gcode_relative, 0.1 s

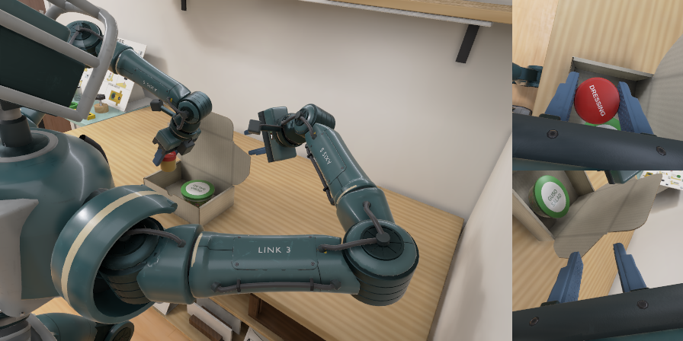R 465 -115 235, 22 81 -54, 22 50 84, 38. L 394 118 132, -1 55 -83, 100 1 0, 44. Base. Camera -145 -535 597, 72 47 -51, 59 -81 8

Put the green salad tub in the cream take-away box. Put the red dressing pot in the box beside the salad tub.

T1 G91 G1 X4.4 Y4.1 Z2.6 A4.7 B9.7 C-3.0 S29.7
T2 G91 G1 X0.0 Y0.0 Z0.0 A0.0 B0.0 C0.0 S39.2
